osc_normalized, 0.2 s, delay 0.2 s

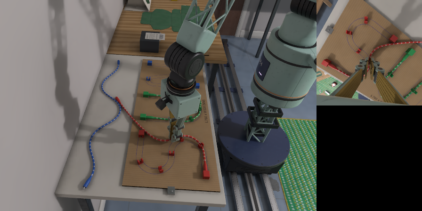R 611 521 43, -1 -1 -100, 47 -88 1, 6. Camera 677 1101 757, 0 -72 -70, -100 -4 4

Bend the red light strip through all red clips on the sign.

[-0.003, -0.003, -0.053, -0.008, 0.000, -0.007, 1.00]
